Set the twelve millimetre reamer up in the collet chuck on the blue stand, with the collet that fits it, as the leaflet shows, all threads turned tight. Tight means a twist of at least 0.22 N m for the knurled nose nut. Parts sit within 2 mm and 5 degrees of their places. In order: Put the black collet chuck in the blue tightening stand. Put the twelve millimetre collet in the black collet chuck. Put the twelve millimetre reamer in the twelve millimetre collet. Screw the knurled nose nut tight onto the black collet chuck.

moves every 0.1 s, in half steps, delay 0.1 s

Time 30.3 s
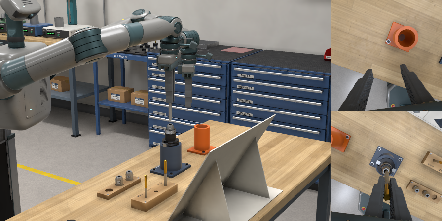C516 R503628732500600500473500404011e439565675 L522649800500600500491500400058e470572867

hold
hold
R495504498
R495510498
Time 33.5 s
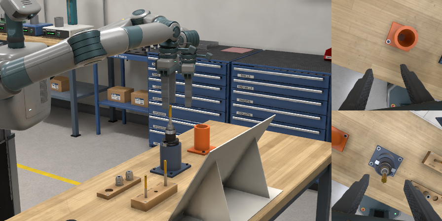C516 R500627727500600500473500404074e437564671 L522649800500600500491500400058e470572867

R430488392500504500500
R424506381
R422520382e433512389
R423528384e431518394
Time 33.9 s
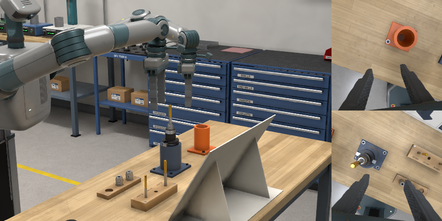C516 R489627710501600500471500404074e426564652 L522649799500600500491500400058e470572867

R423534384499502503500e426522398
R423538384e423530401
R425540383501504502500e421534406
R426544385e419538411
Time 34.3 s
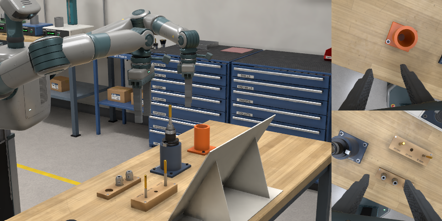C516 R477633691501600500470500405074e413567634 L522649800500600500491500400058e470572867

R426544387
R425548390498502501500
R427550389498502501500
R427550389e408544435
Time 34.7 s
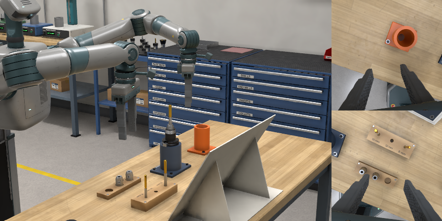C516 R464643669501600500469500405074e397574620 L522649799500600500491500400058e470572867

R430552390501502502500e407542442
R428552391
R428556393498504501500
R428556393
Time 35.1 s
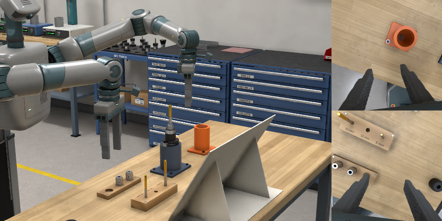C516 R454651653500600500468500405074e380582610 L522649799500600500491500400058e470572867

R428560393498504501500
R431560394
R432564396
R432566396500502500500e414542482
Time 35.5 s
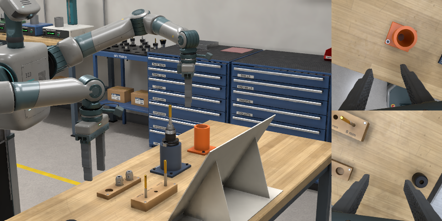C516 R443661635500600500466500406074e363591604 L522649799500600500491500400058e470572867

R433568399
R437570404498502501500
R446568422498502501500
R461558444498502501500
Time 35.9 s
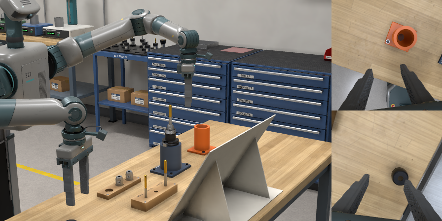C516 R433673618500600500465500406074e350598602 L522649799500600500491500400058e470572867

R476542466
hold
R494508496
hold
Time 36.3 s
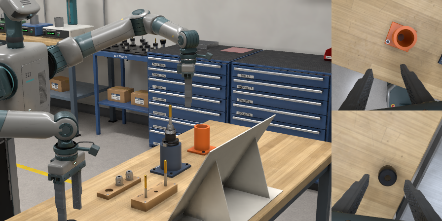C516 R430679614500600500465500406074e346600601 L522649799500600500491500400058e470572867

R499498503
hold
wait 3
R500496504
hold
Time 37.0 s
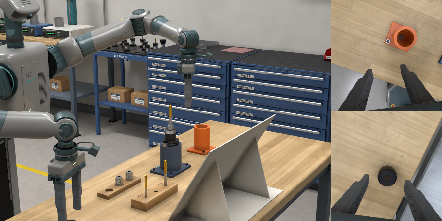C516 R430679614500600500465500406074e347600601 L522649799500600500491500400058e470572867

hold
hold
hold
R500516500
R499534498
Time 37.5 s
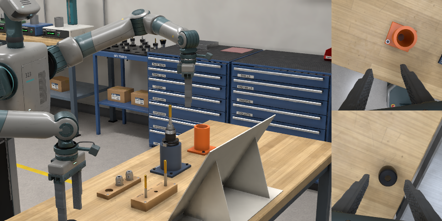C516 R430679614500600500465500406074e347600601 L522649799500600500491500400058e470572867

R499554496
R497564499
R498558501
R496544501
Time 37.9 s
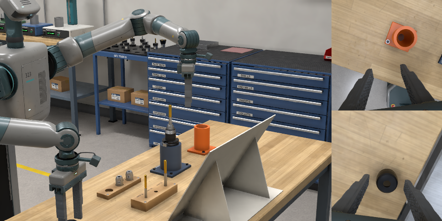C516 R430690614499600500465500406074e348603601 L522649799500600500491500400058e470572867

R498524501
hold
hold
R499498503499500498460
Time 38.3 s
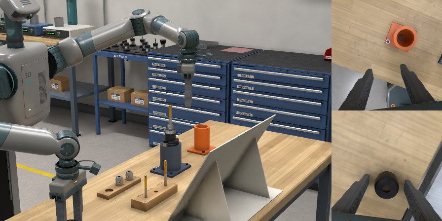C516 R430692614500600500465500406074e349603601 L522649799500600500491500400058e470572867

R499498503499500498460
R499496503500500500460
R499496503500500500490
R499494503500500500490
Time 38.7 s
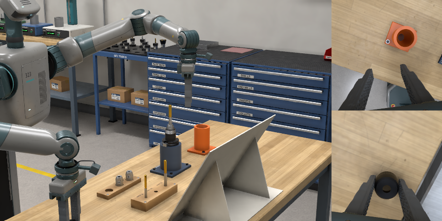C516 R430692614500600500465500406047e349604601 L522649799500600500491500400058e470572867

R499486503500500500490
R500472504
R510452520500498500500e513482501
R522436541500494500500e529476502
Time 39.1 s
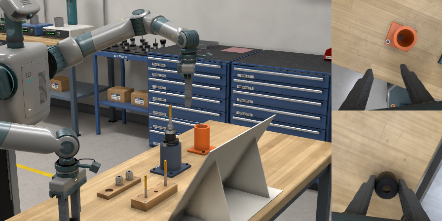C516 R431689614500600500465500406047e348603601 L522649799500600500491500400058e470572867

R539424567500490500500e551468504
R552420585500488500500e567464506
R560418599500486500500e586458512
R563420607500486500500
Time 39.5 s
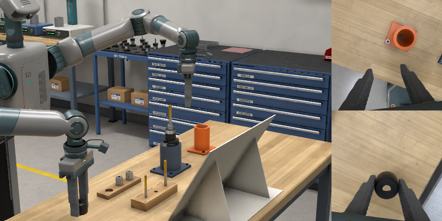C516 R438677626500600500471500404047e357597602 L522649799500600500491500400058e470572867

R563424608500486500500
R563426608500486500500
R566428610500486500500
R566430610500486500500e608450540
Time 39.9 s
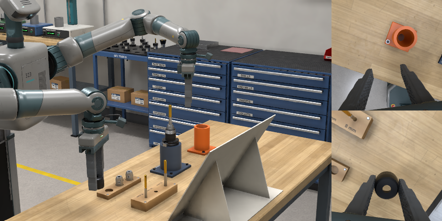C516 R451663646500600499480499402047e373590606 L522649799500600500491500400058e470572867

R567432611502486499500e608450546
R567434611502486499500e606452551
R566434614502486499500e606456558
R567436611500486500500e604454565
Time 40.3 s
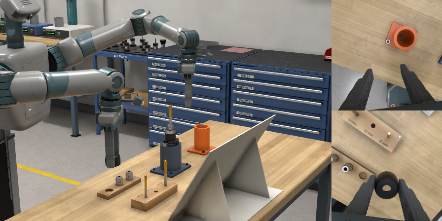C516 R462653665500600500488500401047e391582614 L522649799500600500491500400058e470572867

R567436611499486498500e603454572
R567436611499486498500e601456579
R567438613501486497500e596462581
R567440613502486499500e594464588
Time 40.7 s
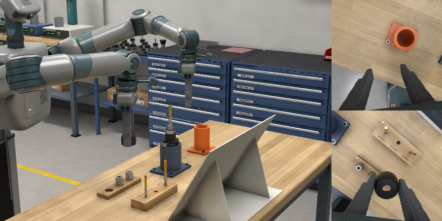C516 R472644681500600499495499400047e407574627 L522649799500600500491500400058e470572867

R567442613502486499500e590466594
R567442613500486500500
R567444613499486498500
R568446615499486498500
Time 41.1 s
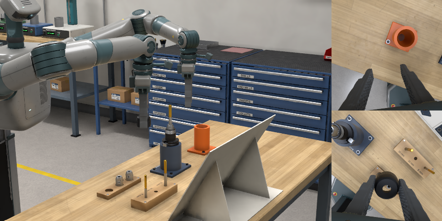C516 R484635700499600500503500400047e421568643 L522649800500600500491500400058e470572867

R568448615501486497500
R568452615501488497500e572482620
R567458613501488497500e567486624
R563466607499488498500e560492623
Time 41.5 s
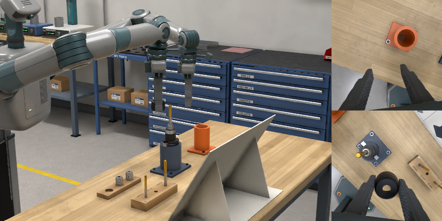C516 R496627720499600500510500401047e433565662 L522649800500600500491500400058e470572867

R551484588499490498500e548504602
R536500561501492497500e534510572
R519506531
hold
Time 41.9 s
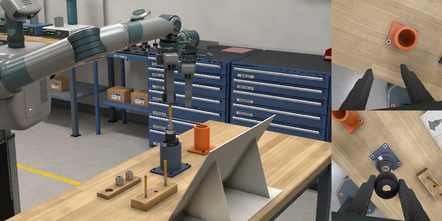C516 R503626733500600500516500401047e439565676 L522649800500600500491500400058e470572867

hold
R497496499500500500500
hold
hold
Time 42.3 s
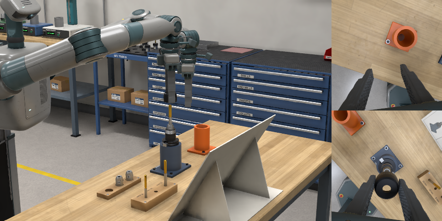C516 R503626733500600500516500401047e439565676 L522649800500600500491500400058e470572867

hold
R494512496
R493528494
R493544494
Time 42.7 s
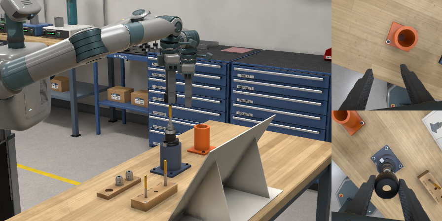C516 R503628732500600500516500401047e439566676 L522649800500600500491500400058e470572867

R495550498
R496544500
R496536500
R497530499
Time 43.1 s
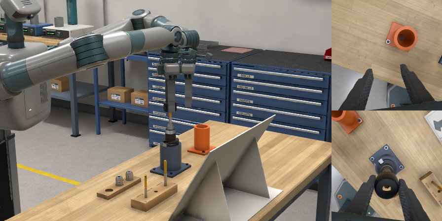C516 R503636732500600500516500401047e440570674 L522649800500600500491500400058e470572867

R495532498
R497542497
R497552497
R497556499
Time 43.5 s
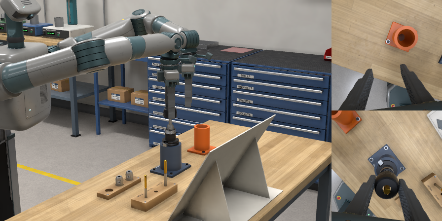C516 R503643732500600500516500401047e441574673 L522649800500600500491500400058e470572867

R496554500
R496540500
R496530500
R497522499
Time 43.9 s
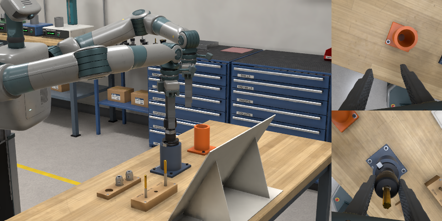C516 R503651732500600500516500401047e442578672 L522649800500600500491500400058e470572867

R497518499
R497512499
hold
hold
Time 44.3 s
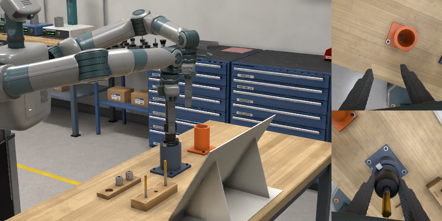C516 R503654732500600500516500401047e443580672 L522649800500600500491500400058e470572867

hold
R496500500500546500500e501492508
R496500500500592500500 L497498499
R496500500500628500500
R496500500500640500500e499480513
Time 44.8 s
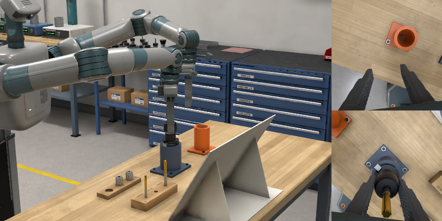C516 R503654732500600500476500403047e442578672 L522649800500600500491500400058e470572867

R496500500500644500500
R496500500500644500500
R496500500500644500500e498476516
R496500500500644500500
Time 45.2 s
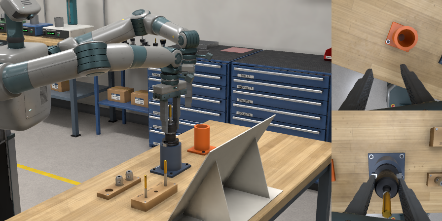C516 R503654732500600500418500443047e442573674 L522649800500600500491500400058e470572867

R496500500500644500500
R496500500500644500500
R496500500500644500500e498474522
R496500500500644500500
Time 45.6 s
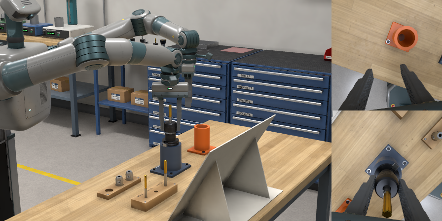C516 R503654732500600500403500523047e441568676 L522649800500600500491500400058e470572867

R496500501500644500500
R496500500500644500500e497470527
R497500499500642500500
R497500499500642500500
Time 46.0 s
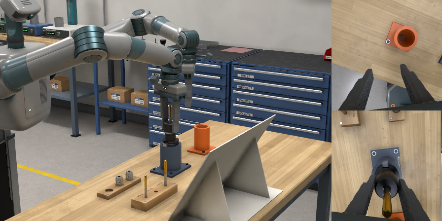C516 R503654732500600500460500592047e439562680 L522649800500600500491500400058e470572867

R497500499500644500500
R497500499500644500500e494468539
R497500499500644500500
R497500499500644500500
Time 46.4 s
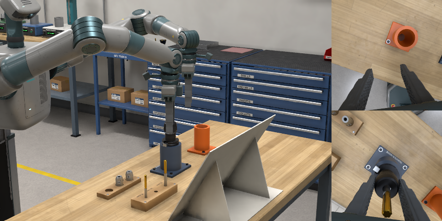C516 R503654732500600500531500595047e438556686 L522649800500600500491500400058e470572867

R497500499500644500500
R497500499500644500500
R497500499500644500500
R497500499500640500500
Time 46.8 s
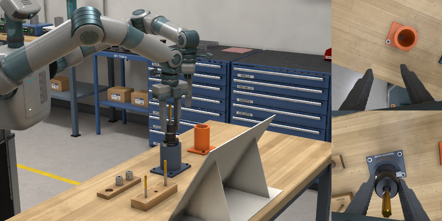C516 R503654732500600500591500541047e436550693 L522649800500600500491500400058e470572867

R497500499500622500500e500490532
R497500499500600500500e505506507
R497500499500576500500e508518488
R497500499500556500510e511522483
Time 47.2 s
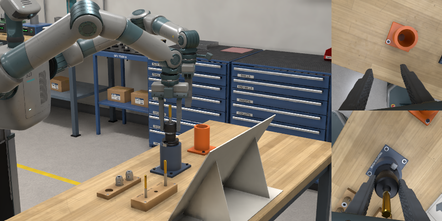C516 R503654732500600500597500474047e435548695 L522649800500600500491500400058e470572867

R497500499500534500500
R496498500500510500500e509518486
R495498498500460500500e515536460
R495498498500412500500e522560436
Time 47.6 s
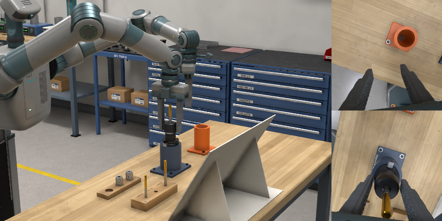C516 R503654732500600500590500457057e436551692 L522649800500600500491500400058e470572867

R499498496500378500500
R500498496500366500500
R499498498500362500500
R496498500500362500500
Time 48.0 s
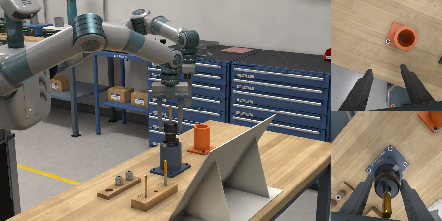C516 R503654732500600500597500523057e439559683 L522649799500600500491500400058e470572867

R496498500500362500500
R497498497502360499500
R499498496502360499500
R499500496502360499500
